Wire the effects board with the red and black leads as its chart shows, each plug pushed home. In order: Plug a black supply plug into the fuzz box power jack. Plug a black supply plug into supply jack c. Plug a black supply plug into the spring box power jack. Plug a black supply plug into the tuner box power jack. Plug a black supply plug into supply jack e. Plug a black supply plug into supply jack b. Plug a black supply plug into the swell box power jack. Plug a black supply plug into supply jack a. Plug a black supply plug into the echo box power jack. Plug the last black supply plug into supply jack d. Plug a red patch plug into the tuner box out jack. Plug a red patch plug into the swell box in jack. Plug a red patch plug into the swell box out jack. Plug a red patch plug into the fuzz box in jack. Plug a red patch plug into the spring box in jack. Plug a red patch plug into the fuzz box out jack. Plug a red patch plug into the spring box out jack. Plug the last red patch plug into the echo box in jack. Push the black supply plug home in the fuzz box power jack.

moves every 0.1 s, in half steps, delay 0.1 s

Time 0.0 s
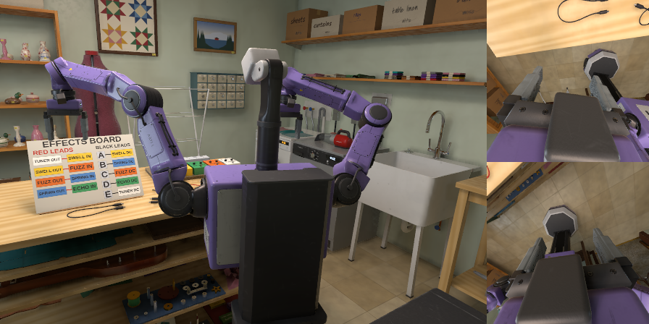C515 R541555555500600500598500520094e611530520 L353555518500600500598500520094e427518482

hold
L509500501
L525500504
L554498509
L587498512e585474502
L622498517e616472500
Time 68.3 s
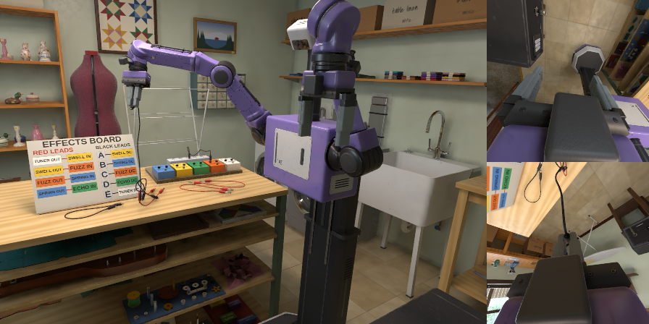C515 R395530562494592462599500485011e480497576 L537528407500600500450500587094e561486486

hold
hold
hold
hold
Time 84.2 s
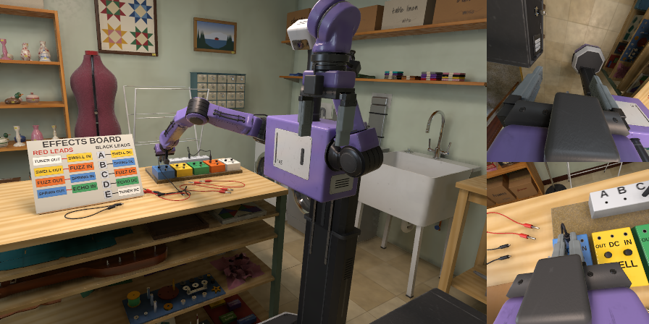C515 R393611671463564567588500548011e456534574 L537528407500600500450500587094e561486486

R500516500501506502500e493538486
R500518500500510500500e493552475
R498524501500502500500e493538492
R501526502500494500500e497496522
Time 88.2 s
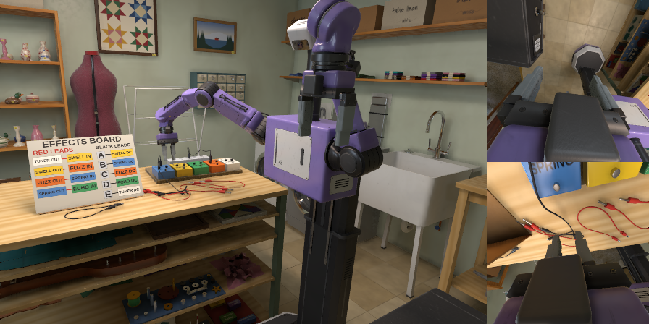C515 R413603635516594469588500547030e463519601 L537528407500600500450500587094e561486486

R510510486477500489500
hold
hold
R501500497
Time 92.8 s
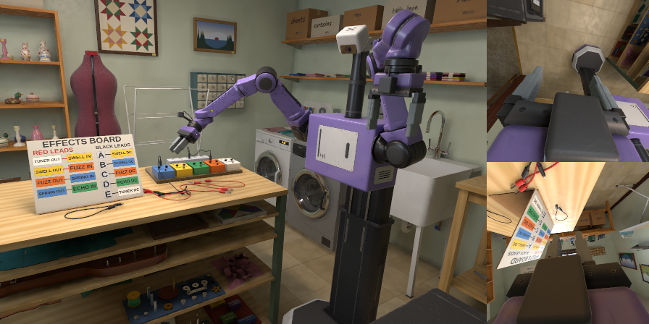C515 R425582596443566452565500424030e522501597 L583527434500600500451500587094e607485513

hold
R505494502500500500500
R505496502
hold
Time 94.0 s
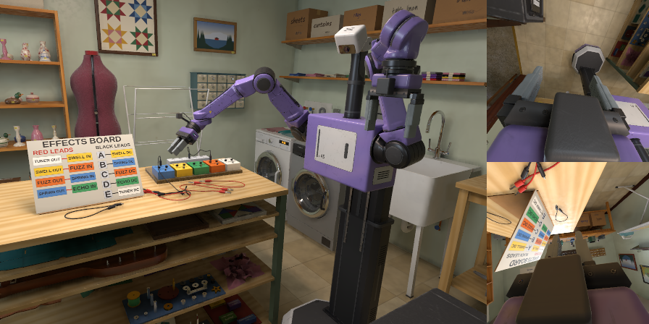C515 R424584595443567452565500424030e521502597 L582528433500600500451500587094e607485512

R488584527e457544523
R488598532e450556526
R486604532e448564527
R486606532e449568530
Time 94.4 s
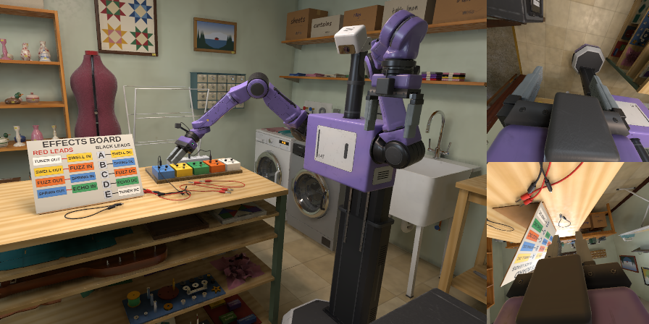C515 R421596599443567452565500424030e515509601 L582528433500600500451500587094e607486512

R487598530e455566530
R488586527e462562526
R493564522
R494544515
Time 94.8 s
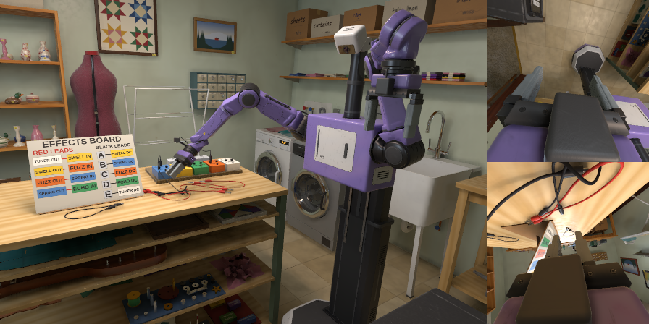C515 R419614604444567452565500424030e507520605 L582528433500600500451500587094e607485512

hold
R499508503
hold
hold
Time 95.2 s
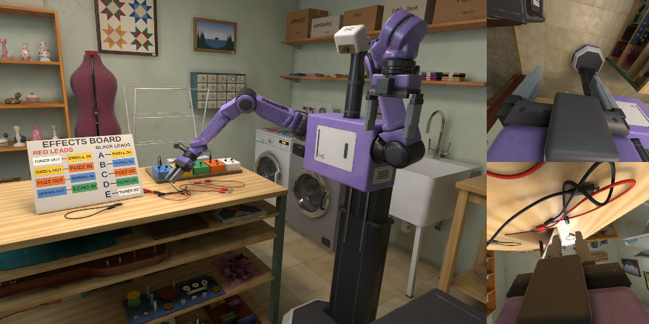C515 R418619606443567452565500424030e504524607 L582528433500600500451500587094e607485512

hold
R494504496500500500496
R488510489
R479522482
R470530474
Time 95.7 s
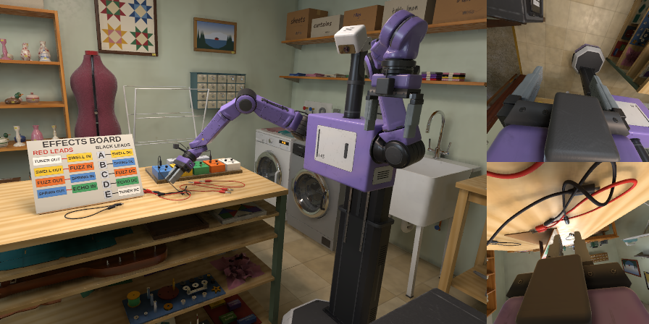C515 R417620605443567452565500424026e504525607 L582528433500600500451500587094e607485512

R465540472500502500500
R466544474
R474542479e486550490
R483536487e491540493
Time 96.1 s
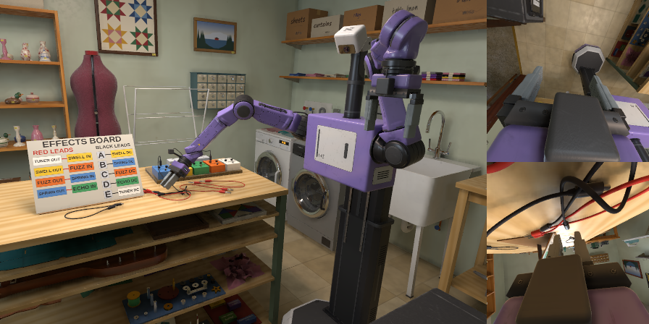C515 R412626601443567452564500423026e501532606 L582528433500600500451500587094e607485512

R491526493e494528494
R494516496
hold
R499504498
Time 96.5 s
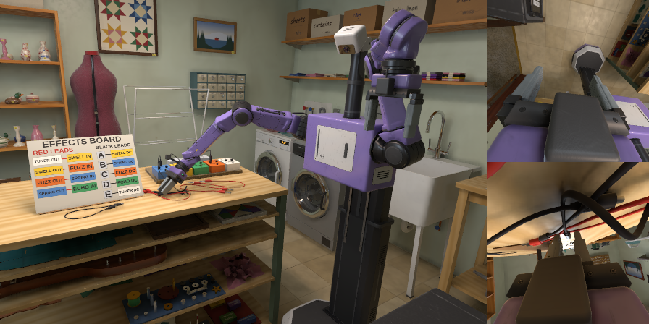C515 R410631599443567452564500423026e500538605 L582528433500600500451500587094e607485512

hold
hold
hold
R501500502500500500474
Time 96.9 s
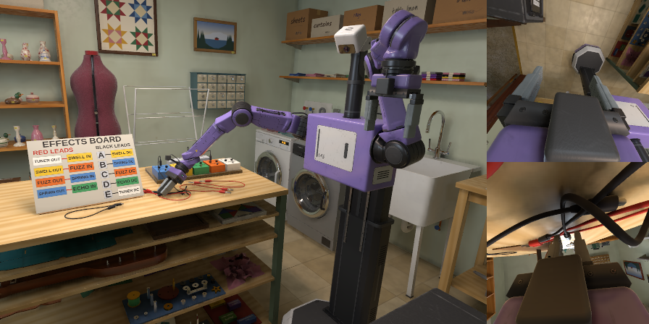C515 R409632599443567452564500423026e500539605 L582528433500600500451500587094e607485512

hold
hold
hold
R500498500
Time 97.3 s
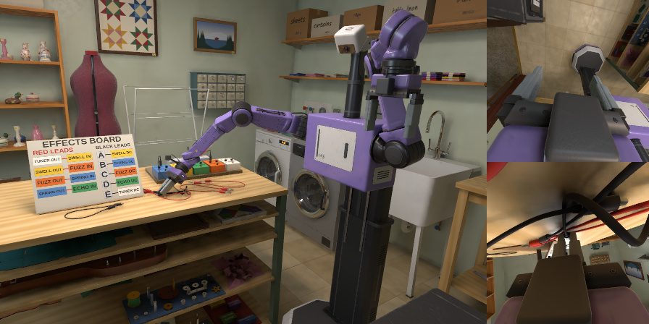C515 R409632599443567452564500423011e500539605 L582528433500600500451500587094e607485512

R500492500
R501484497
R506474492503494497500
R513464483504486494500
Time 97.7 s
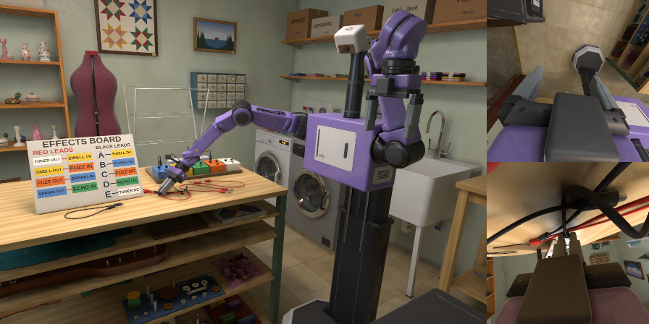C515 R410631599443567452564500423011e500538605 L582528433500600500451500587094e607485512

R524460471511474490500
R537460460516464484500
R553456450519456483500e517464456
R566448452521454482500
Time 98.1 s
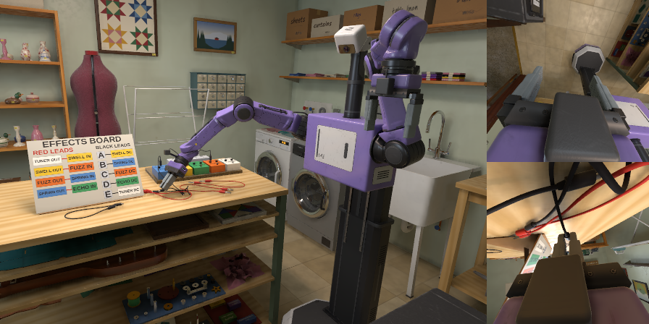C515 R414624594455573449575501434011e502533602 L582528433500600500451500587094e607485512

R579434458522456484500
R586420466521462486500
R593408474519466487500e556416453
R594404478518468490500e565418454
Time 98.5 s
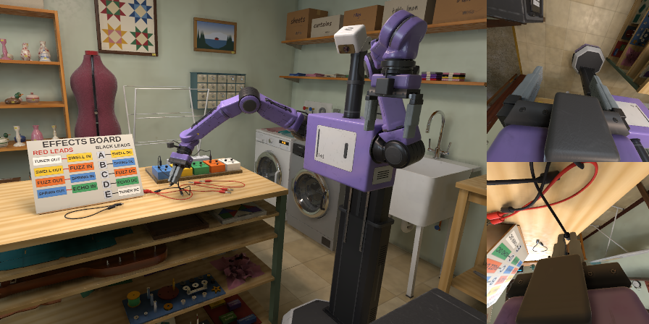C515 R427613587473583450589501454011e507523594 L582528433500600500451500587094e607485512

R588408480516470490500e566428458
R577418484514474493500e560440466
R557438489511480494500e547456475
R540458493507486495500
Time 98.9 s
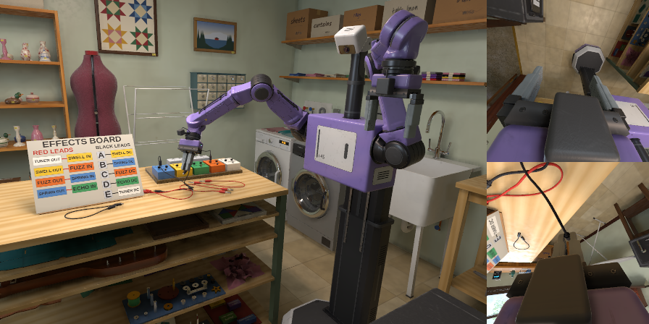C515 R441598584485588455595501469011e518509587 L582528433500600500451500587094e607486512

R522478497
hold
hold
hold
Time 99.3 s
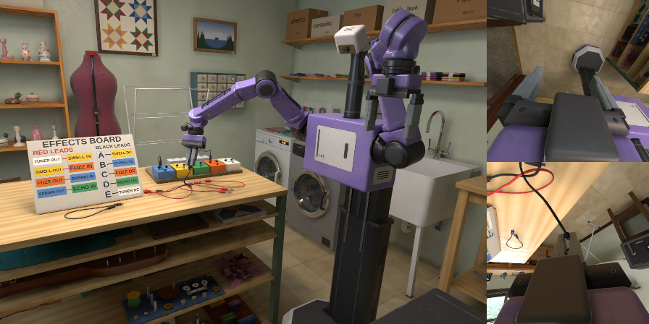C515 R445594583488589456597500474011e523506585 L582528433500600500451500587094e607485512

hold
hold
hold
hold
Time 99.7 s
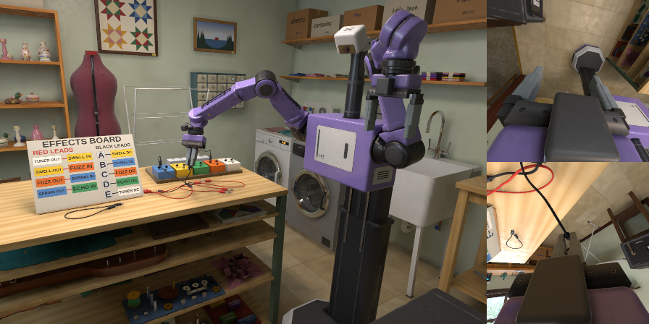C515 R445594583488589456597500474011e523506585 L582528433500600500451500587094e607485512

hold
hold
R502496495500496500500
R507494489500492500500
R514488480500482500500
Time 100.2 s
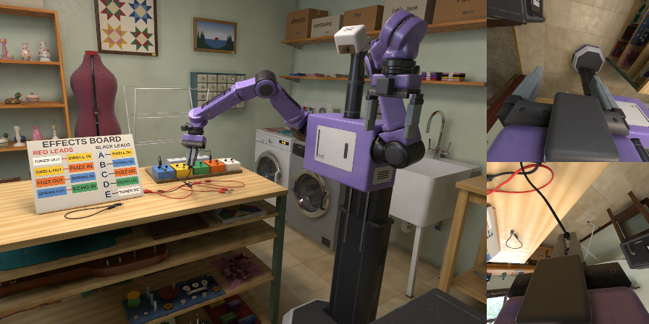C515 R445593583489589456597500475011e523506585 L582528433500600500451500587094e607485512

R522484471500474500500
R527478463498466501500
R532474457498462501500
R534470457498458501500e513490495
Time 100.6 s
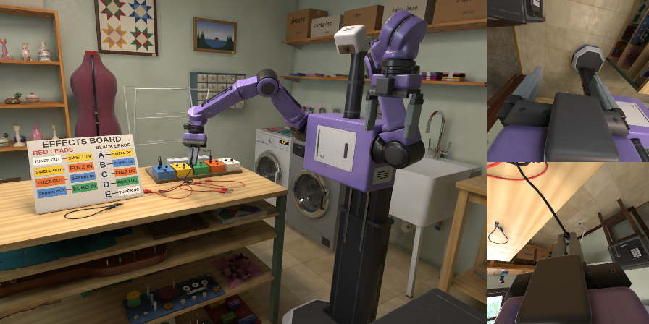C515 R449591578495589454600500490011e524504585 L582528433500600500451500587094e607485512

R533466461497456499500e511492496
R531460468497456499500
R530454477497458499500
R528448484497460499500
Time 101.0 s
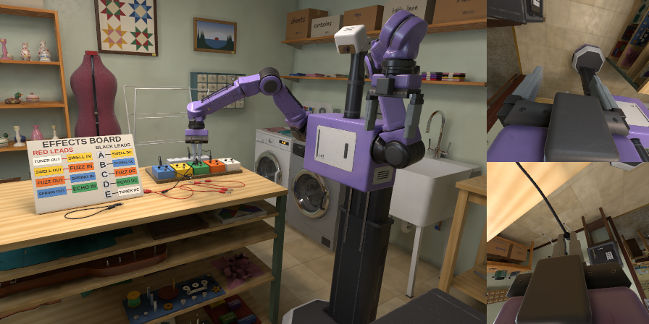C515 R455585572507588454599500516011e526502585 L582528433500600500451500587094e607485512

R528446488499460498500
R525448491499462498500
R521454493500466500500
R515466495497476499500
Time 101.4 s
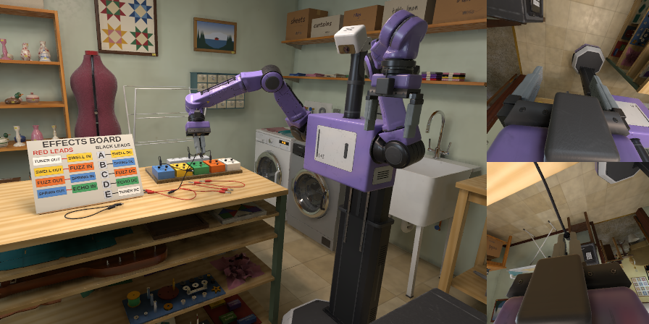C515 R459576570518588456593500538011e528500587 L582528433500600500451500587094e607485512

R511476496497484499500
hold
R504494499500496500500
hold
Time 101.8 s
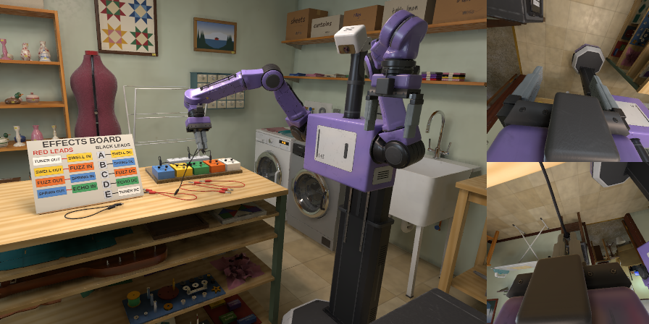C515 R461572569522588457589500546011e529498589 L582528433500600500451500587094e607485512

hold
hold
hold
hold
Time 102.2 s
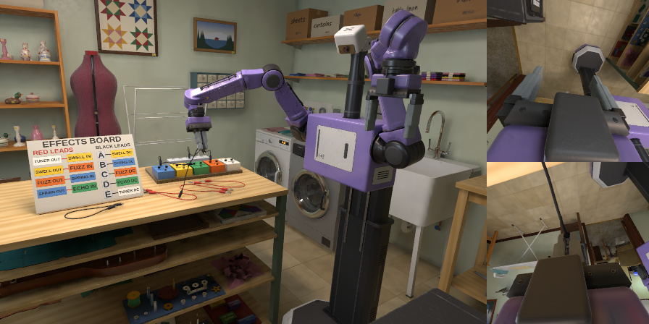C515 R461572569522588457588500547011e529498589 L582528433500600500451500587094e607485512

hold
hold
hold
hold
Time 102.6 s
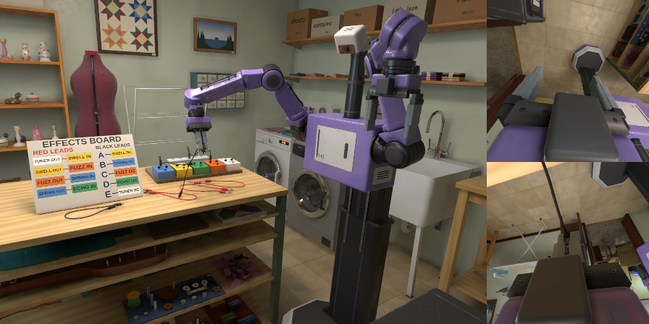C515 R461572569522588457588500547011e529498589 L582528433500600500451500587094e607485512

hold
hold
hold
hold
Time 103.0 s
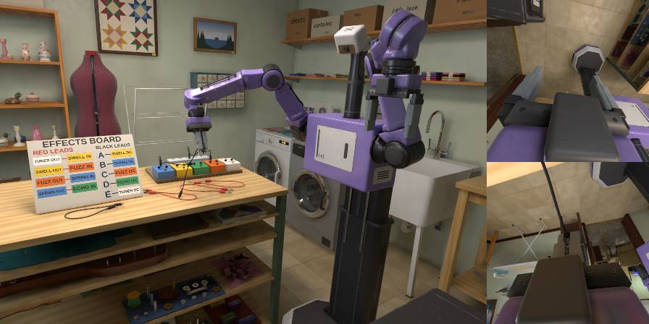C515 R461572569522588457588500547011e529498589 L582528433500600500451500587094e607485512

hold
R501502496
R504506492
R509512482e503504484
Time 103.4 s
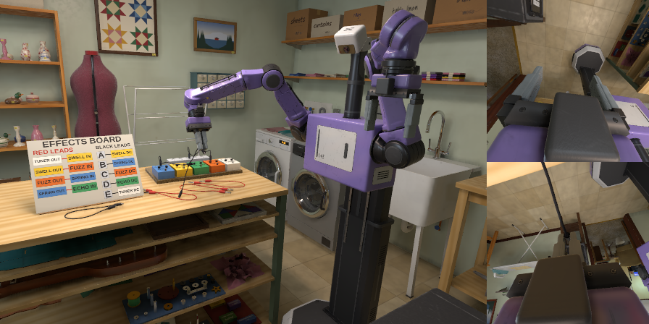C515 R461572569522588457588500547011e529498589 L582528433500600500451500587094e607485512

R514518474497500499500e505504479
R518524466
R520528461497500499500
R522530459497500499500
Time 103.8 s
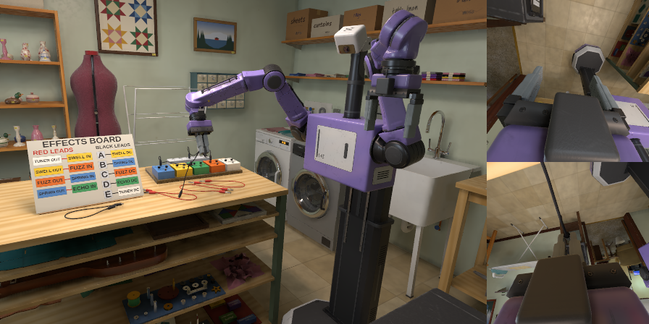C515 R463576565523587457588500547011e529499586 L582528433500600500451500587094e607485512

R522530459496500499500
R522530459
R522530459497500499500
R520528461497500499500
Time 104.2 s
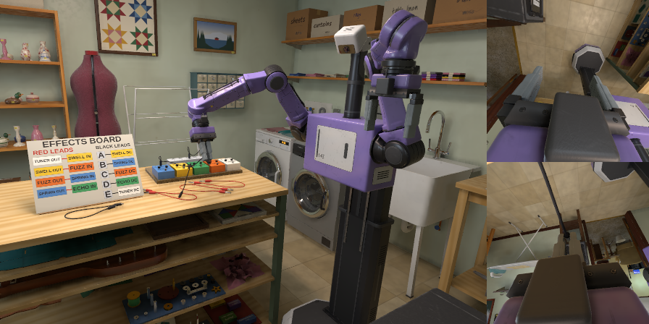C515 R467581558523586455588500547011e531500582 L582528433500600500451500587094e607485512

R518524466
R512518475497500499500e503508484
R509512482
R505506490
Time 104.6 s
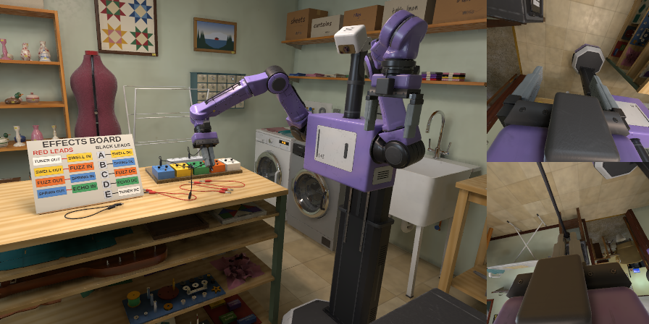C515 R470585552524585454588500547011e532501580 L582528433500600500451500587094e607485512

hold
hold
R502500499
hold
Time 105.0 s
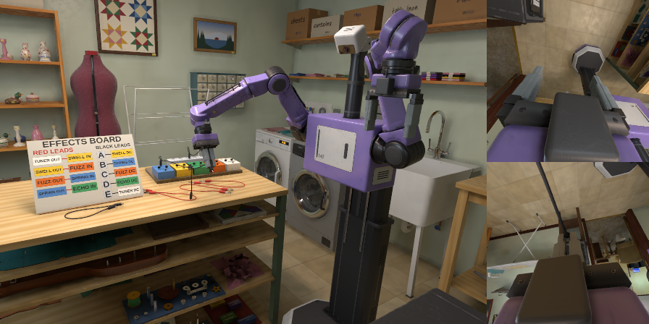C515 R470586551524585454588500547011e532501579 L582528433500600500451500587094e607486512

hold
hold
hold
hold
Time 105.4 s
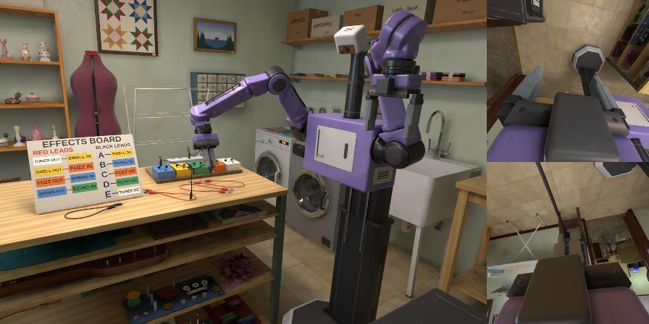C515 R470586551524585454588500547011e532501578 L582528433500600500451500587094e607486512

R501500497
R504500494
R506502487497500499500
R511504482
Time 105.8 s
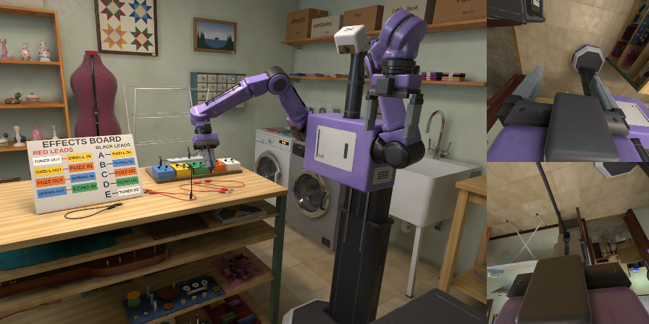C515 R471586551524585454588500547011e532501578 L582528433500600500451500587094e607486512

R513506476497500499500
R516508473497500499500
R517508471497500499500
R517508471497500499500
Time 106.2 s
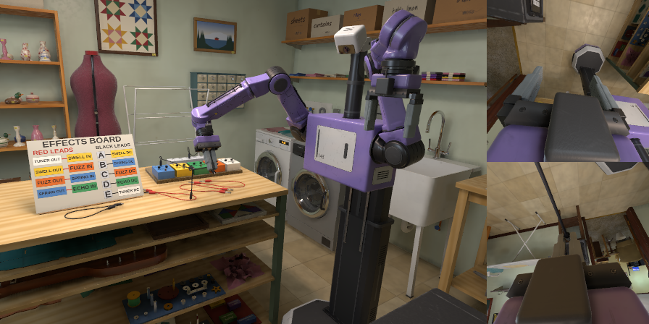C515 R473587547525584452588500547011e533501578 L582528433500600500451500587094e607486512

R515506471497500499500e503496503
R515506471497500497500e501494508
R514506474
R514506478497500499500
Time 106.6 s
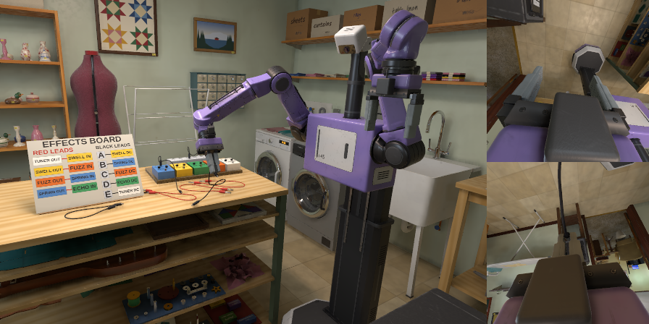C515 R476588542526583451588500547011e534501577 L582528433500600500451500587094e607486512

R509506484
R507504489498500501500
R504502492
hold
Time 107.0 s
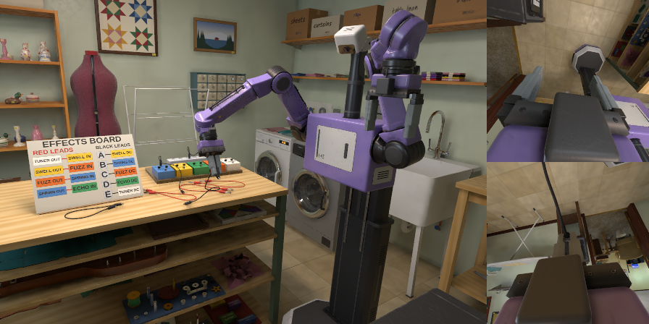C515 R477589539526583450588500547011e534500577 L582528433500600500451500587094e607485512

hold
hold
hold
hold
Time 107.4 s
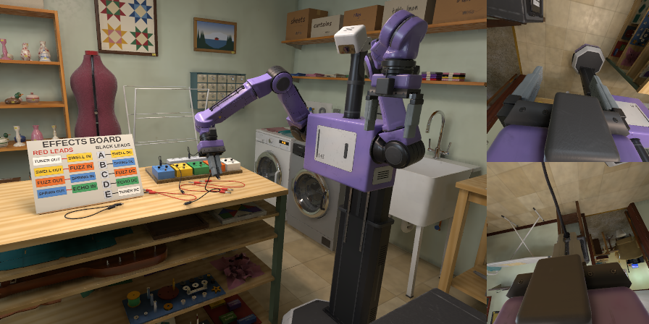C515 R477589539526583450588500547011e534501577 L582528433500600500451500587094e607485512

hold
R498488507
R494476515
R486452526503500501500
R481432538505500502500
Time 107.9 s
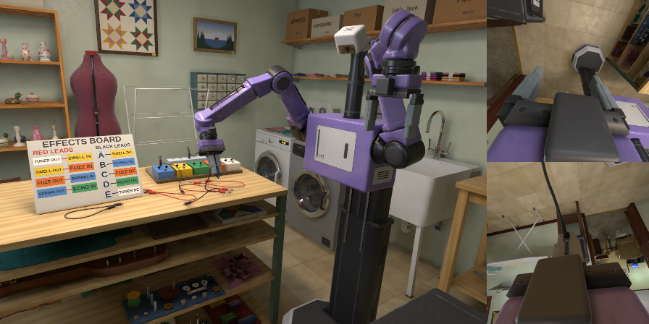C515 R477588540526583450588500547011e535500578 L582528433500600500451500587094e607485512

R475410549508500504500e514476529
R470394559508500504500e514474535
R467386562508498504500e509476539
R468386566510498503500e502480544
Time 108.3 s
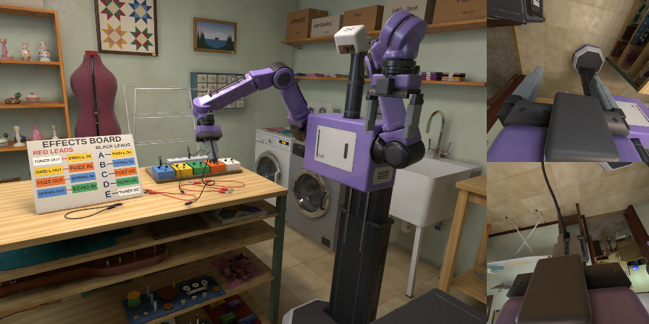C515 R473574547524585453588501547011e537496583 L582528433500600500451500587094e607486512

R470390567510492505500e497484546
R474396571510484505500e490490546
R481404574513470508500
R487412579514460510500
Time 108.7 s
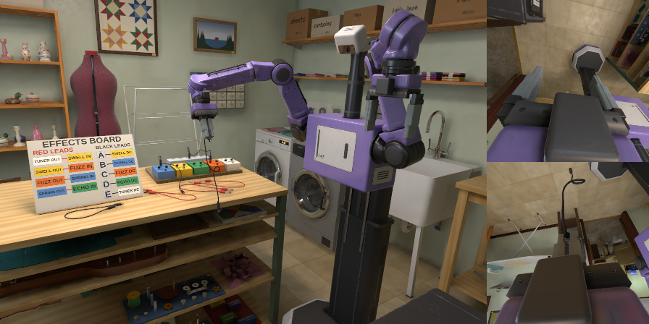C515 R467555558524588458586501550011e537493590 L582528433500600500451500587094e607486512

R490418582517450511500
R492422581515446512500
R492428575513448512500
R493438566510454511500
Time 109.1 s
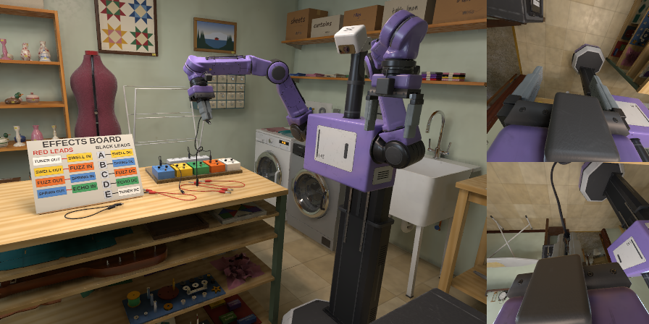C515 R465540572527592473570501571011e534492598 L582528433500600500451500587094e607485512

R494454551510466509500
R497468533506476506500
R498484518503486503500
hold
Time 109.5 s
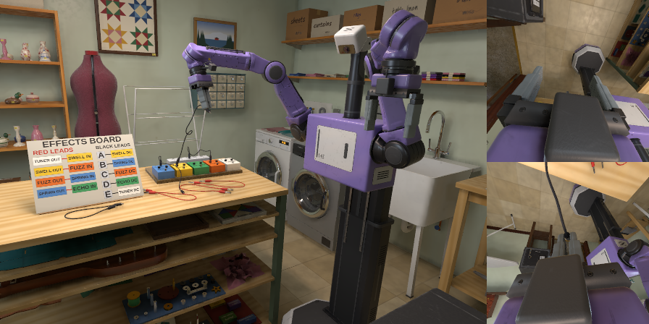C515 R464531582526595484552500585011e531493602 L582528433500600500451500587094e607485512

hold
hold
hold
hold
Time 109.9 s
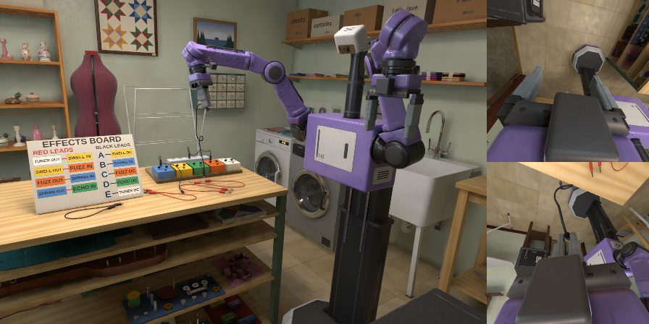C515 R464530583526595485550500587011e531493603 L582528433500600500451500587094e607485512

hold
hold
hold
hold
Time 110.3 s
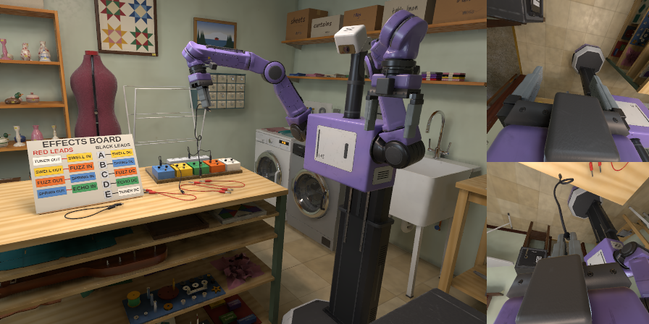C515 R464530583526595485550500587011e531493603 L582528433500600500451500587094e607485512

hold
hold
hold
hold
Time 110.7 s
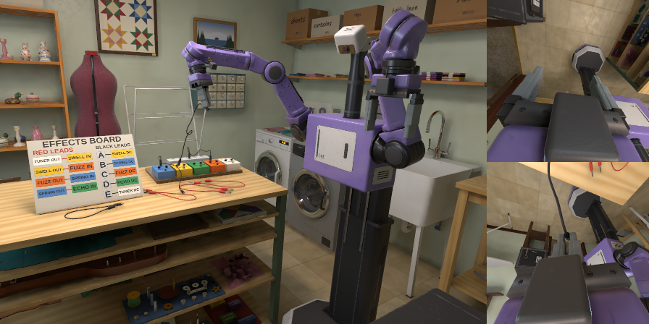C515 R464530583526595485550500587011e531493603 L582528433500600500451500587094e607485512

hold
hold
hold
hold
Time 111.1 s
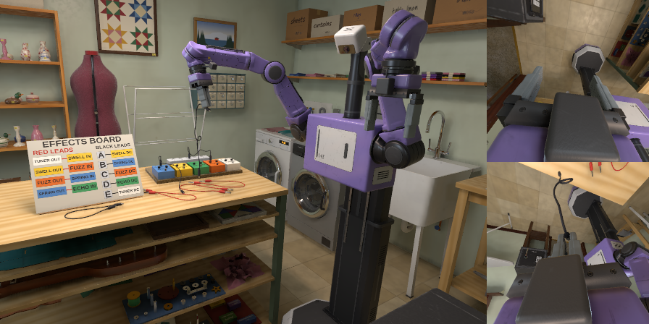C515 R464530582526595485550500587011e531493602 L582528433500600500451500587094e607485512

hold
hold
hold
hold
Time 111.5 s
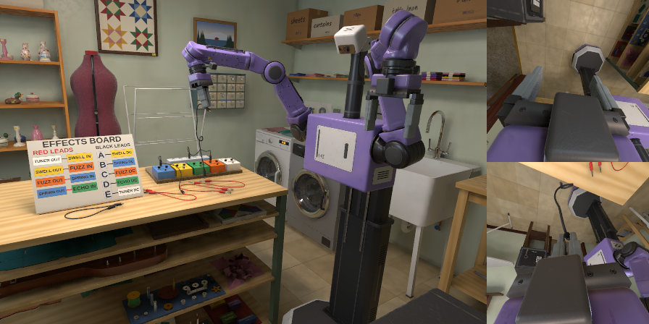C515 R464530582526595485550500587011e531493602 L582528433500600500451500587094e607485512

hold
hold
hold
hold
